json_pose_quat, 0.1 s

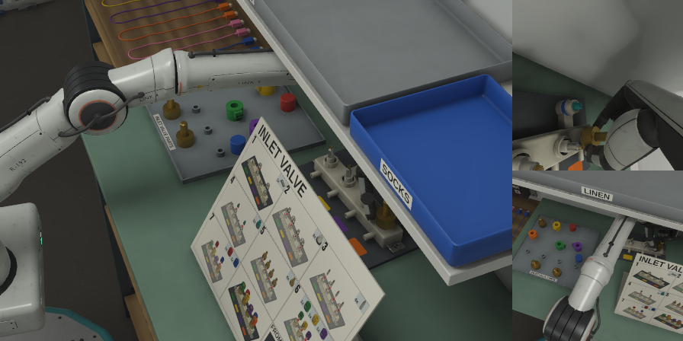R 839 -161 67, -22 -44 -87, 87 -50 2, 17, tips 20 39 177, 22 90 178, 9 64 89, -15 60 80, -31 59 72. Base. Camera 407 -1131 1130, 14 72 -68, 98 -22 -3
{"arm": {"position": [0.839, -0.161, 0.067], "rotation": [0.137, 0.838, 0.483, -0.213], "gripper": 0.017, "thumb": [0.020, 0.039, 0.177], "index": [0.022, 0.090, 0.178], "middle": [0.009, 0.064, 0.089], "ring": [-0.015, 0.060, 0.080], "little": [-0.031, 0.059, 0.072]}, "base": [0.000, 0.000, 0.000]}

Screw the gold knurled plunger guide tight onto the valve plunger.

{"arm": {"position": [0.840, -0.162, 0.068], "rotation": [0.107, 0.883, 0.414, -0.194], "gripper": 0.002, "thumb": [0.023, 0.059, 0.171], "index": [0.025, 0.072, 0.172], "ring": [-0.015, 0.062, 0.079], "little": [-0.030, 0.059, 0.072]}}
